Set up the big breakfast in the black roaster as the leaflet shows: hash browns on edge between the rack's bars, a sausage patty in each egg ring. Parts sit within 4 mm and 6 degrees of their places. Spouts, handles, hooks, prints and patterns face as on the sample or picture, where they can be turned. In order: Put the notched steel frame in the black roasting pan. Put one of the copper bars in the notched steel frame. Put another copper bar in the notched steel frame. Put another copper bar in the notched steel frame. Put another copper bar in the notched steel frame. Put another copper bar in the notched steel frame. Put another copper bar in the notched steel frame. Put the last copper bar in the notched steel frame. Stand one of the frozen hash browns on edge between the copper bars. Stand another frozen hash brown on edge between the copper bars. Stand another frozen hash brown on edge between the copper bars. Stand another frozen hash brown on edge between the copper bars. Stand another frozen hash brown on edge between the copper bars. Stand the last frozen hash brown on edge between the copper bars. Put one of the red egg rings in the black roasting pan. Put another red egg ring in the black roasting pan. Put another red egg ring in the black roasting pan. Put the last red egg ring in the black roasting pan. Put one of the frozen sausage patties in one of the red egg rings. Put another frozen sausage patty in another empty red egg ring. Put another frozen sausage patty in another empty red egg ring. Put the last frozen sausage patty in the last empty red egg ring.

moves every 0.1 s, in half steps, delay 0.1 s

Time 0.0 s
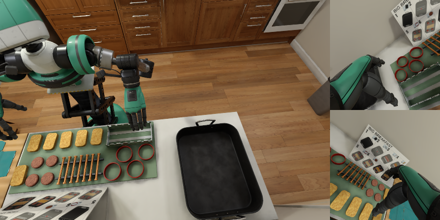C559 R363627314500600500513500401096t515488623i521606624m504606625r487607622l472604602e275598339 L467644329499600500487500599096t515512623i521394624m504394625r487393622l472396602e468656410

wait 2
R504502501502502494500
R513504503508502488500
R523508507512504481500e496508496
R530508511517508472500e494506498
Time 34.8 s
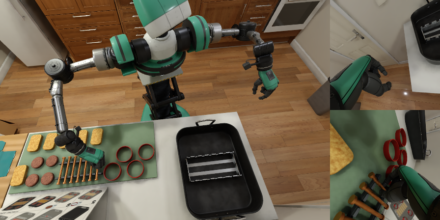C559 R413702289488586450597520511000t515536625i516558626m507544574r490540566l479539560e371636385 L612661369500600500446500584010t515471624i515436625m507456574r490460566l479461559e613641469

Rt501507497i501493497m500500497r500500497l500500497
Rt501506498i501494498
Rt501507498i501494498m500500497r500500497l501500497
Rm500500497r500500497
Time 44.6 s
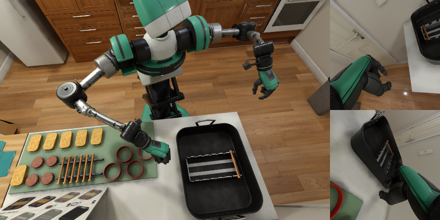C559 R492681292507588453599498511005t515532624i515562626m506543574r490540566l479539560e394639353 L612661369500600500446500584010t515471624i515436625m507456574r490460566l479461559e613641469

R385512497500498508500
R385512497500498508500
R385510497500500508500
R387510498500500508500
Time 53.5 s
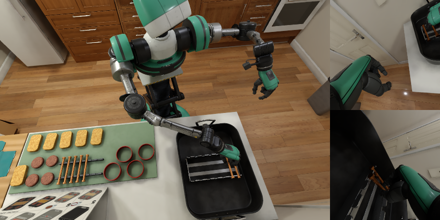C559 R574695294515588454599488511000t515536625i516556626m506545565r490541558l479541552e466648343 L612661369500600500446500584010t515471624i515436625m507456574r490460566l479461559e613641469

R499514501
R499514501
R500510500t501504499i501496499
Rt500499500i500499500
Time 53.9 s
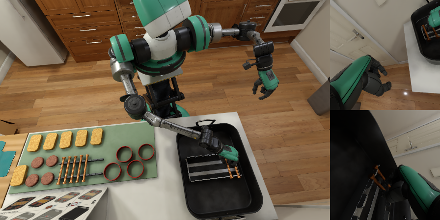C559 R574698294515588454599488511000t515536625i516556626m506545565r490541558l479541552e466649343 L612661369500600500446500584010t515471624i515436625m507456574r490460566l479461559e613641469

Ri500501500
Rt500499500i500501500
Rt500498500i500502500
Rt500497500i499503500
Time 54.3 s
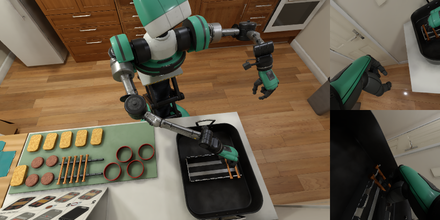C559 R574699294515588454599488511003t515534625i516558626m506545565r490541558l479541552e466650343 L612661369500600500446500584010t515471624i515436625m507456574r490460566l479461559e613641469

Rt500497500i499504500
Rt500499500m500498503r500500502l500499503
Rm500499504l500499504
Rr500499506l500499502
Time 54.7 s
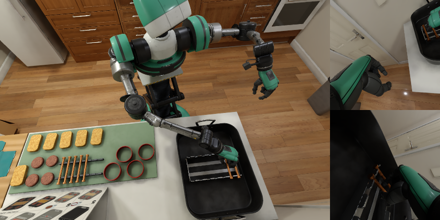C559 R574699294515588454599488511006t514531625i515561626m507544567r490541559l478540554e466650343 L612661369500600500446500584010t515471624i515436625m507456574r490460566l479461559e613641469

Rm500500502l500500502
Ri500500499m500500502r500499504
Rm500500502r500500502l500500502
Rm500500502r500500502
Rm500500502l500500502
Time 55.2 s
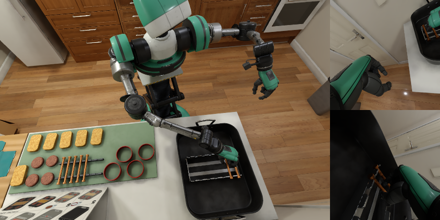C559 R574699294515588454599488511006t515531625i515562625m507543570r490540564l478540557e466650343 L612661369500600500446500584010t515471624i515436625m507456574r490460566l479461559e613641469

Rm500500502
Rm500500502l501500501
Rm499500502
hold
R500498500m500500501
R500486500
R500468500
R497450500
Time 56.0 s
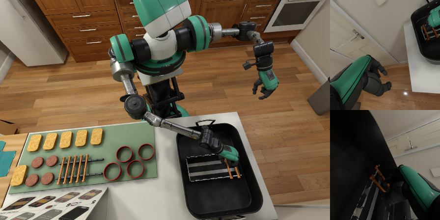C559 R574698294515588454599488511006t515531625i515562625m506543574r490540566l479540559e466649343 L612661369500600500446500584010t515471624i515436625m507456574r490460566l479461559e613641469

R489438501
R474426499500502503500e471460485
R454424497e449458482
R428434497500500503500e425466479
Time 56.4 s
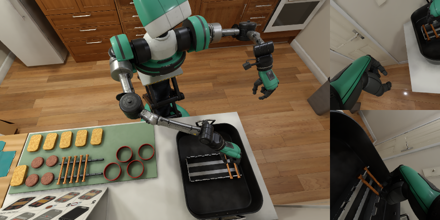C559 R571684294514588454599489510006t515531625i515562625m506543574r490540566l479540559e463644341 L613661369500600500446500584010t515471624i515436625m507456574r490460566l479461559e613641469

R405452499500500503500e405476480
R389472498500500506500
R381492499500500506500
R379502497500500506500
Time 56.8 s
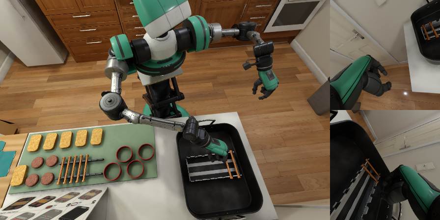C559 R555676293513588453599491510006t515531625i515562625m506543574r490540566l479540559e445638337 L612661369500600500446500584010t515471624i515436625m507456574r490460566l479461559e613641469

R378512496502500507500
R379516497500500508500e398498519
R378518499500500508500
R379516497500500508500
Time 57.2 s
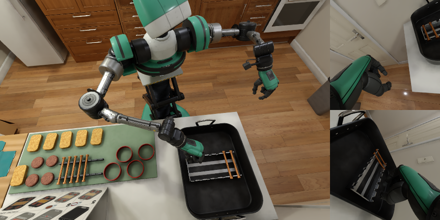C559 R528677293509588453599495510006t515531625i515562625m506543574r490540566l479540559e423639339 L612661368500600500446500584010t515471624i515436625m507456574r490460566l479461559e613641469

R379518497502500507500
R379518497502498507500
R379516497500498508500
R379516497500500508500
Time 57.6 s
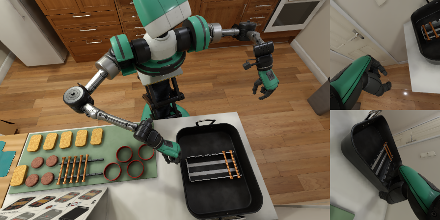C559 R504681292505588453599500511006t515531625i515562625m506543574r490540566l479540559e405640346 L612661369500600500446500584010t515471624i515436625m507456574r490460566l479461559e613641469

R379516497500500508500e427492555
R379516497e431490559
R379514497500500506500
R381516499499500507500
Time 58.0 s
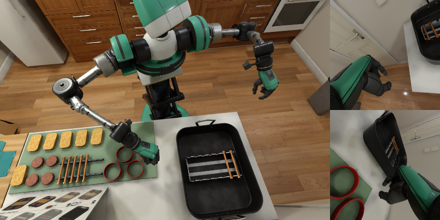C559 R479684291502588452599504511006t515531625i515562625m506543574r490540566l479540559e389639357 L612661369500600500446500584010t515471624i515436625m507456574r490460566l479461559e613641469

R382516497500500508500
R382514497500500508500
R381514496500500508500
R381514496499500507500
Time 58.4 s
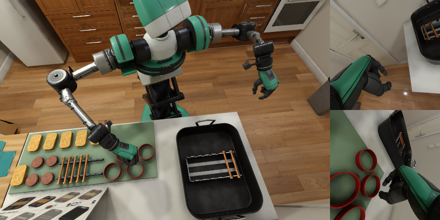C559 R455687290497588452599509511006t515531625i515562625m506543574r490540566l479540559e379638370 L612661369500600500446500584010t515471624i515436625m507456574r490460566l479461559e613641469

R382514497500500506500
R381514499500500506500
R381516499500500508500
R382516497500500508500
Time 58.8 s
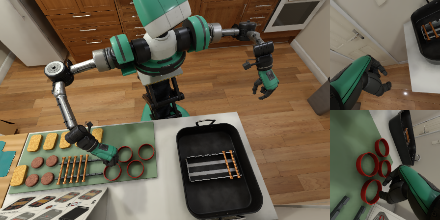C559 R431690290494587451598513511006t515531625i515562625m506543574r490540566l479540559e373635380 L612661369500600500446500584010t515471624i515436625m507456574r490460566l479461559e613641469

R384514496499500507500
R388514497500500506500e490502523
R397514499500500506500
R421510499500500506500
